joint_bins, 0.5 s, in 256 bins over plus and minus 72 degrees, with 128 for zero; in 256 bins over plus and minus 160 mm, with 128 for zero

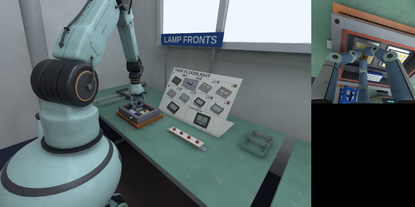R joints -38 36 111 -9 27 146, 348 294 53, 1 1 -100, -18 -98 -1, 11, tips 0 -12 146, 14 2 146, -13 8 146. Torso joints 291. Base. Camera -64 -452 450, 55 73 -41, 80 -60 -1

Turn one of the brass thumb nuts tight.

128 128 129 128 128 155 0 128 127 128 129 127 128 129 132 129 128 128 128 128
